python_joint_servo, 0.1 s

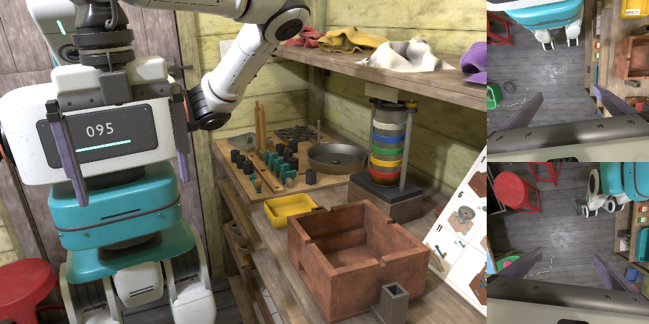R joints 42 112 -9 125 -55 107 -130, 241 -399 1137, 0 0 -100, 34 94 0, 128. L joints 132 18 -95 92 130 -97 74, 371 39 1192, 0 0 -100, 0 100 0, 128. Torso joints 376. Base. Camera 841 32 1403, -86 31 -40, 37 93 -7
right.servo_j([0.736, 1.960, -0.164, 2.188, -0.959, 1.863, -2.263])
right.gripper.move(0.128)
left.servo_j([2.307, 0.321, -1.665, 1.602, 2.273, -1.691, 1.292])
left.gripper.move(0.128)
torso.move(0.376)
base.move(0.000, 0.000, 0.000)

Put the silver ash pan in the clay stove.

right.servo_j([0.730, 1.958, -0.158, 2.187, -0.960, 1.862, -2.261])
left.servo_j([2.306, 0.322, -1.666, 1.601, 2.273, -1.691, 1.290])
base.move(0.000, 0.000, 0.102)
